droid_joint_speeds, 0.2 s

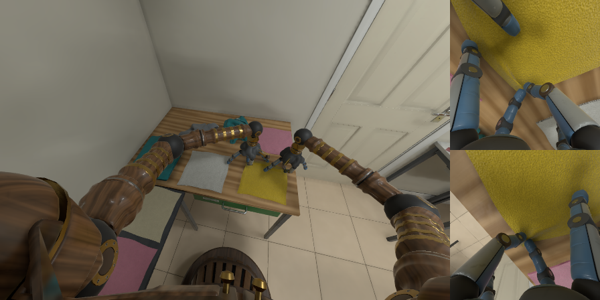R joints 50 62 -93 92 62 -88 29, 697 -261 801, 0 0 -100, 97 24 0, 1, tips 0 -9 180, 126 0 173, 0 11 179, -128 0 171. L joints 16 64 -88 77 64 -86 75, 712 -29 800, 0 0 -100, -97 -24 0, 0, tips 0 9 180, 126 0 173, 0 -10 179, -130 0 169. Torso joints 352. Base. Head 11 49. Camera 113 13 1593, 64 12 -76, 18 -98 0

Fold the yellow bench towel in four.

[0.03, 0.02, 0.01, 0.09, 0.02, -0.05, 0.04, 1.00, 0.000, 0.000, 0.000, 0.000, 0.000, 0.000, 0.000, 0.000, 0.000, 0.020, 0.000, 0.010, 0.03, 0.08, -0.06, 0.09, 0.08, 0.00, 0.07, 1.00, 0.000, 0.000, 0.000, -0.005, 0.000, 0.004, 0.000, 0.000, 0.000, 0.025, 0.000, 0.013, -0.001, 0.000, 0.000, 0.00, 0.00, 0.00]
